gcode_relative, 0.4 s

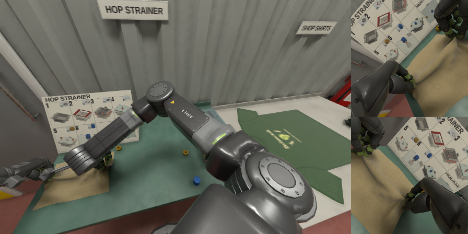R 493 1 49, 0 0 -100, 97 -23 0, 0, tips 16 36 125, 22 49 125, 7 51 127, -12 47 121, -28 49 109. L 586 174 49, 0 0 -100, -72 69 0, 0, tips 16 -39 126, 22 -51 126, 7 -50 127, -13 -47 121, -27 -48 109. Base. Head -43 39. Camera 66 -57 569, 55 -53 -64, -69 -73 2

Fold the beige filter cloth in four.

T1 G91 G1 X34.6 Y-18.9 Z64.0
T2 G91 G1 X35.3 Y-19.0 Z64.2 A0.0 B0.0 C0.0 S0.6
